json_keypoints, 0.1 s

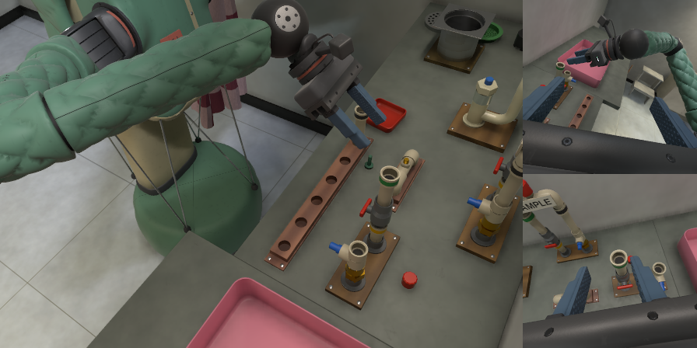R 780 -232 304, 77 0 -64, 2 -100 2, 52. L 641 40 453, 12 -96 -26, -97 -17 18, 110. Base. Camera 954 -723 817, -40 49 -77, 83 56 -8
{"right": {"points": [687.9, -232.1, 381.4, 779.2, -195.7, 303.8, 780.5, -267.5, 304.9]}, "left": {"points": [626.9, 154.9, 484.5, 578.0, 29.0, 464.9, 703.9, 50.9, 441.1]}, "base": [0.0, 0.0, 0.000]}

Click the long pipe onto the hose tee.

{"right": {"points": [648.6, -212.7, 392.1, 738.7, -173.1, 314.6, 742.0, -244.9, 315.1]}, "left": {"points": [627.3, 154.9, 484.0, 578.4, 29.0, 464.5, 704.3, 50.9, 440.6]}}
